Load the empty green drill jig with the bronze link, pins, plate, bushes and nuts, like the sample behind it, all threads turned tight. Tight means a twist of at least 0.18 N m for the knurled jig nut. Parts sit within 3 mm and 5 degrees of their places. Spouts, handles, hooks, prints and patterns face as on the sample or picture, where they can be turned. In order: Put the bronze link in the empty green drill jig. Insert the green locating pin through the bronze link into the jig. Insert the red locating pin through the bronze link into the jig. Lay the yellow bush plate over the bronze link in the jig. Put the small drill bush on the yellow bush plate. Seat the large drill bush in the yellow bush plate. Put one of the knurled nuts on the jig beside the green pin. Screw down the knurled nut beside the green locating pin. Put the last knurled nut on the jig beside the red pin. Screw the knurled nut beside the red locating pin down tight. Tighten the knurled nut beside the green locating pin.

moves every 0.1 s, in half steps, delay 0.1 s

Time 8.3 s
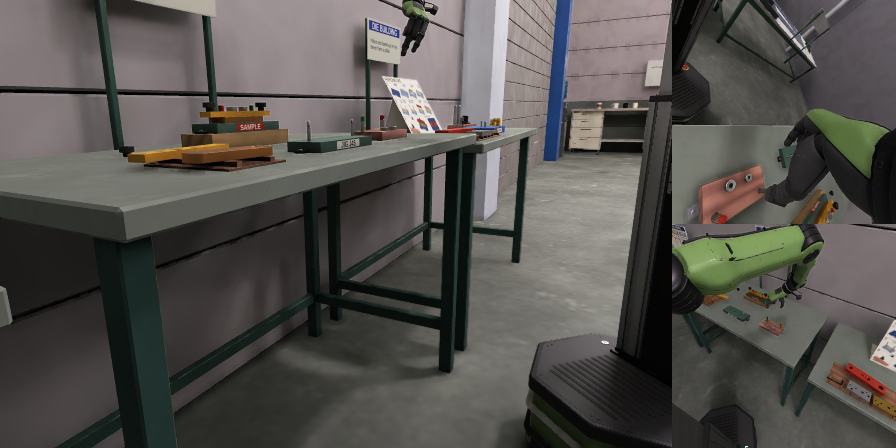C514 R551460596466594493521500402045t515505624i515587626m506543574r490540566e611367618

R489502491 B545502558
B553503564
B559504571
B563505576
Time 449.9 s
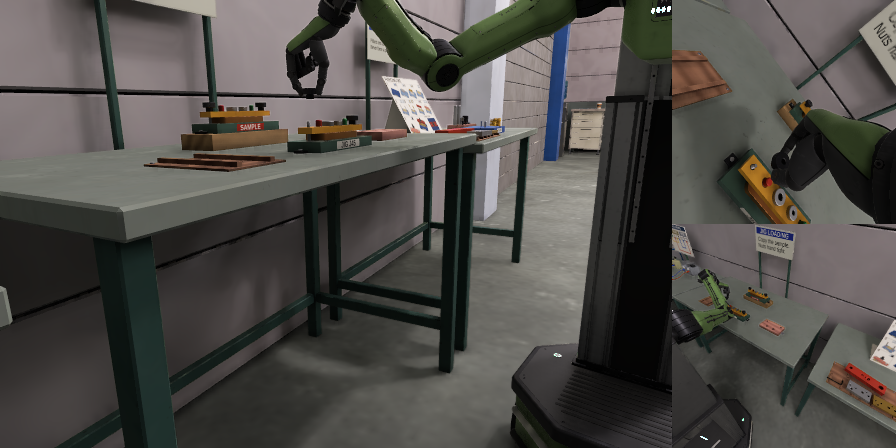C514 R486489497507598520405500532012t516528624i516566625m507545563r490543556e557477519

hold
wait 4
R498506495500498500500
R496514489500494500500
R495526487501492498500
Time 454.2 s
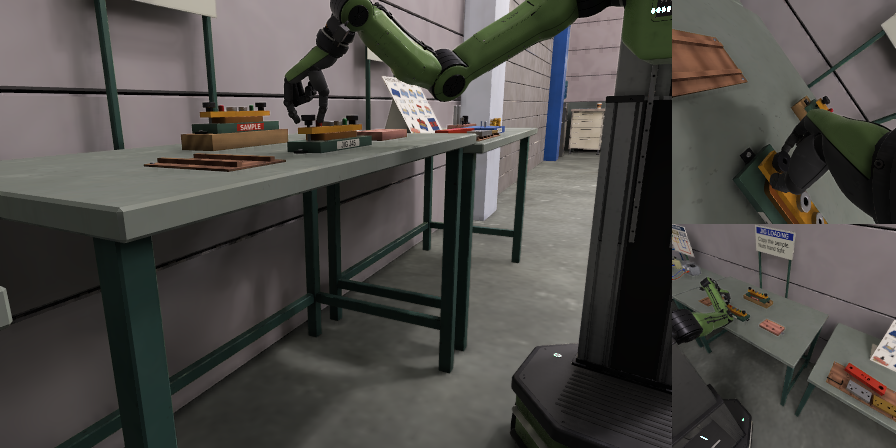C514 R485503494507597521404501528022t515522624i515573626m507543567r490541560e560483519

Rm500500506r500499504
Rr500500503
hold
Rm500500501
hold
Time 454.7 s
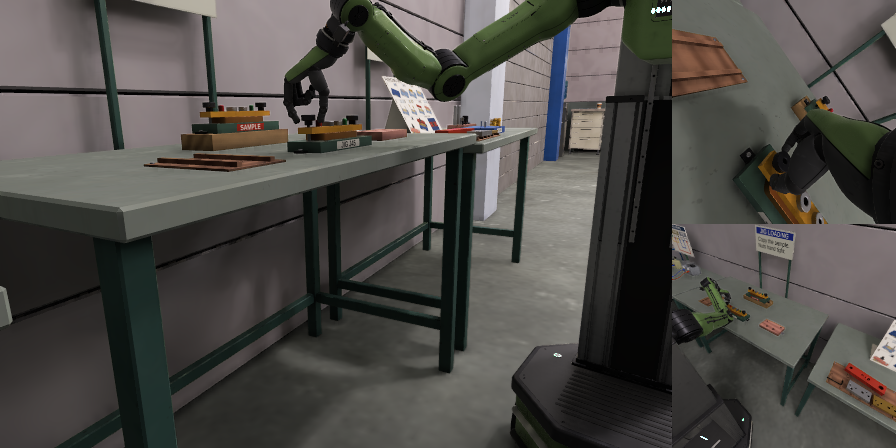C514 R485503494507597521404501528023t515521624i515573626m507543574r490540566e560483519

hold
R500496500509484500500
R499494497519466498500
R499496497521460497500
R500500496522460499500
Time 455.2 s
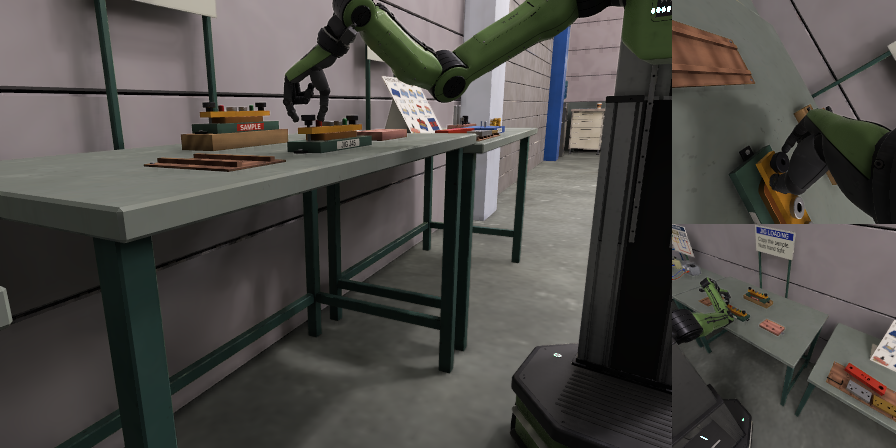C514 R484502495504595530401501512022t515521624i515573626m507543574r490540566e560483520

R502502495522462501500
R504502495520466500500
R502500496513480501500
R501500498
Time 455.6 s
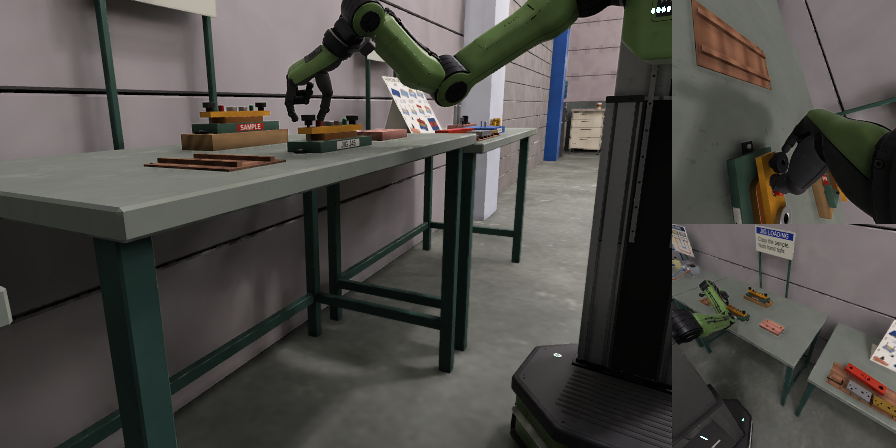C514 R485502494494589544401501486022t515521624i515573626m507543574r490540566e562486522

hold
R501500498500500500500
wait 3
R472500503500498500500
R453500501500494500500
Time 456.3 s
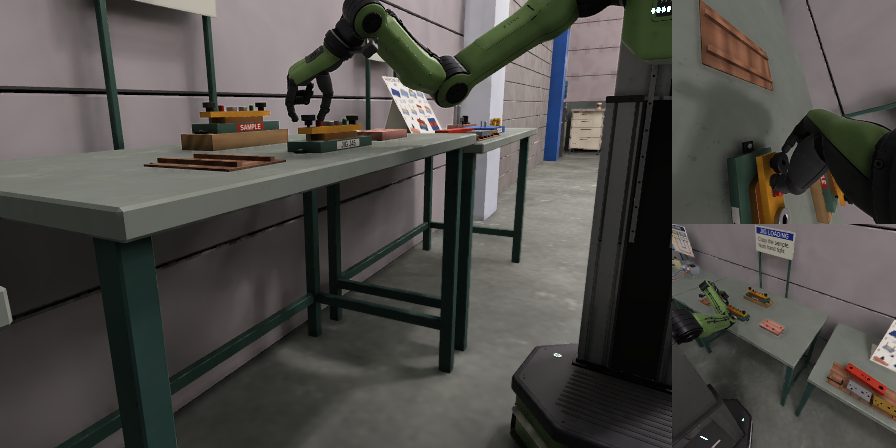C514 R485502494493589545401500484022t515521624i515573626m507543574r490540566e562486522

R475500478500486500500t499502500
R511500457499484502500t498512500
R543500469499494502500t500517499
R560500499500508500500t501517499
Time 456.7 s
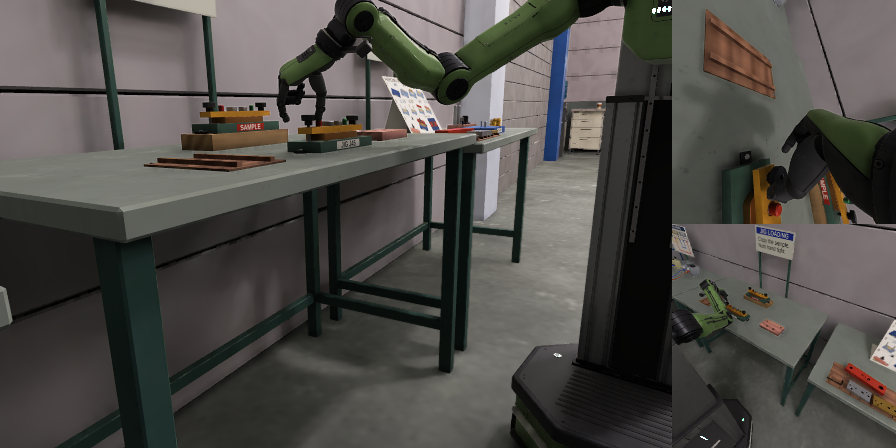C514 R481502490490589544403501477033t514510625i515573626m507543574r490540566e562485519

R548500535500522500500t501505499
R520498557500530500500t501498500
R481502557501524498500t500496500
R452504542501510498500i499487499
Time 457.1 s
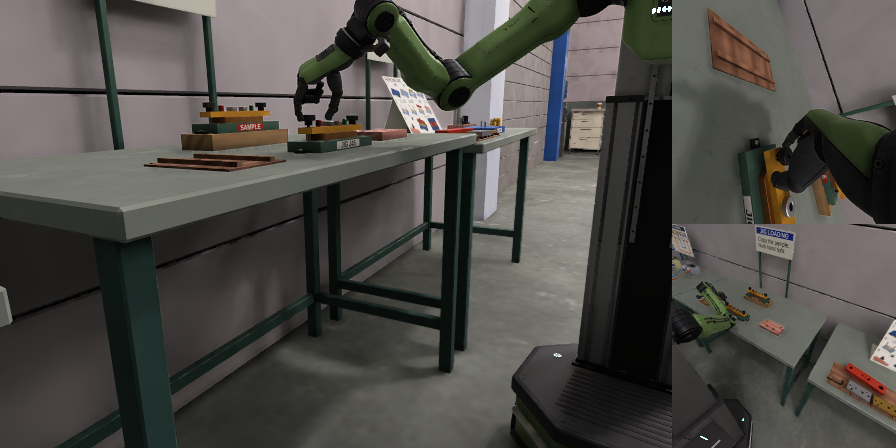C514 R489502494494589545401499488025t515524624i516584626m507543574r490540566e563487525

R443498505500490500500
R452498465500476500500i500499500
R484504444500472500500
R518502442499478502500
